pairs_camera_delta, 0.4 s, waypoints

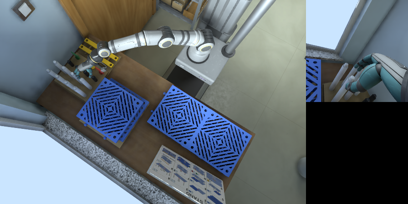R -381 -141 1089, -21 53 82, -94 11 -31, 45, tips 12 11 105, 18 68 105, 4 68 105. Base. Camera 1264, -1 -22 -98

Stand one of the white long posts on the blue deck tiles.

position x=-25 y=-3 z=+11 rotation rx=-17.6 ry=+8.3 rz=+25.9 thumb thumb_x=+0 thumb_y=+0 thumb_z=+0 index index_x=+1 index_y=+1 index_z=+0 middle middle_x=+0 middle_y=+0 middle_z=+0 | base forward=+0 left=+0 turn_left=+0.0
